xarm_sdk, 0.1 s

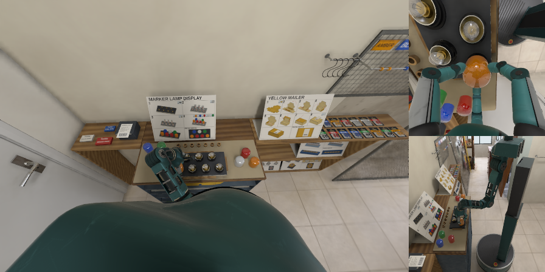R 294 289 85, 0 0 -100, -99 16 0, 48, tips 0 -33 152, 28 16 152, -28 16 152. Base. Head 25 55. Camera 95 31 801, 51 24 -82, 43 -90 0
arm.set_servo_cartesian([293.8, 289.3, 85.1, 180.0, 0.1, -99.1])
arm.set_gripper_position(277)
arm.move_thumb(0.0, -32.5, 151.8)
arm.move_index(27.9, 16.1, 151.7)
arm.move_middle(-28.1, 16.2, 152.0)
base.move(0.0, 0.0, 0.0)
head.move(25.5, 55.3)

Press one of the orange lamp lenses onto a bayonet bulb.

arm.set_servo_cartesian([293.6, 288.8, 75.2, 180.0, 0.1, -99.1])
arm.set_gripper_position(191)
arm.move_thumb(0.0, -0.2, 136.0)
arm.move_index(-10.5, -6.0, 127.0)
arm.move_middle(11.9, -7.2, 125.8)
head.move(25.4, 55.3)
